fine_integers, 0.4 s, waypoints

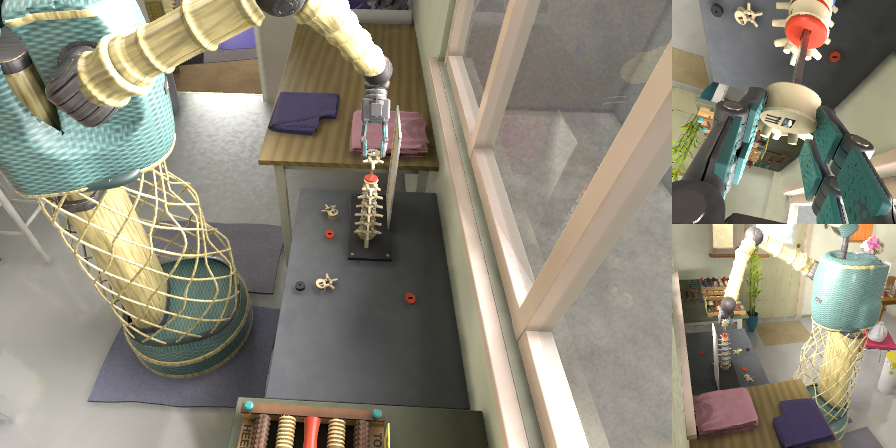R 768 -228 402, -15 -62 -77, 97 -23 0, 40. Base. Camera 462 -1223 1171, 13 68 -72, 98 -19 0
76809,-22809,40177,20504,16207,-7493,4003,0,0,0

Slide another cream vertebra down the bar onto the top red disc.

76808,-22868,34148,20500,16218,-7484,3529,-4,0,-4
